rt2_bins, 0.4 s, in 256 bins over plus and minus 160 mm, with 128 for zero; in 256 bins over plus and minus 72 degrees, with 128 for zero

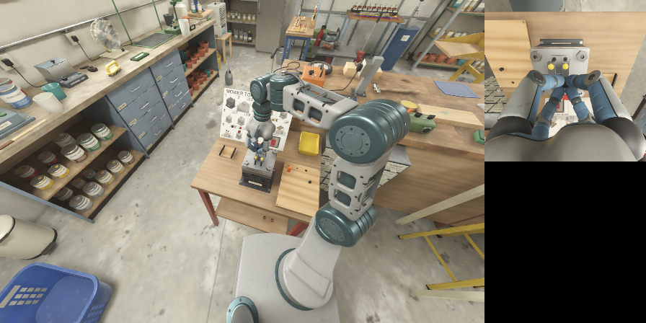R 479 182 236, 0 0 -100, 81 59 0, 9, tips 0 -15 157, 15 0 157, 0 13 158, -14 0 157. Base. Camera 13 175 747, 60 10 -80, 16 -99 0

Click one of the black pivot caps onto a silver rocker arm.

0 128 128 123 128 128 128 255 128 128 128 128 128 128 128 128 128 128 128 128 128 128 128
